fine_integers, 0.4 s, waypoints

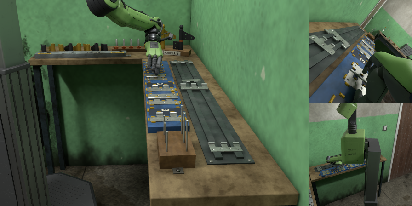R 262 -470 24, -19 -1 -98, -83 -53 16, 28, tips 16 17 107, 16 77 108, 7 43 71, -10 40 63. Base. Camera -861 -1035 406, 83 42 -37, 45 -89 0
26219,-47046,2370,26548,-14681,-2503,2841,1583,1696,10657,1590,7732,10803,672,4344,7141,-987,4032,6321,0,0,0

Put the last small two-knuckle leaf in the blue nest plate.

25522,-46857,4279,26219,-14625,-764,2090,1683,2196,10657,1700,7217,10746,572,4315,7459,-987,4060,6518,-5,0,-2
